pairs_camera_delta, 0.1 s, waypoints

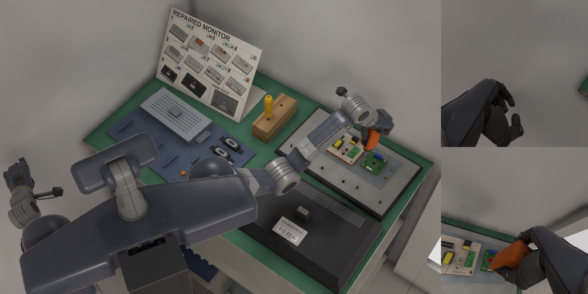R 490 -45 1771, 5 60 80, 87 -42 26, 35, tips 16 20 125, 23 71 126, 5 70 126, -11 43 56, -22 42 51. L -612 88 1744, -18 6 98, 34 94 1, 6, tips 17 -32 107, 18 -62 108, 6 -43 74, -10 -40 66, -21 -39 59. Base. Camera 1643, -5 -59 -81

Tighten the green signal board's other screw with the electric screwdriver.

R: position x=+3 y=-10 z=-12 rotation rx=+0.1 ry=+0.3 rz=+0.3 grip=-15 thumb thumb_x=+1 thumb_y=+41 thumb_z=-16 index index_x=-2 index_y=-22 index_z=-7 middle middle_x=+0 middle_y=-20 middle_z=-8 ring ring_x=+0 ring_y=+0 ring_z=+0 little little_x=+1 little_y=-1 little_z=+1 | L: position x=+0 y=+0 z=+1 rotation rx=-0.1 ry=+0.0 rz=-0.1 | base forward=+0 left=+0 turn_left=+0.0
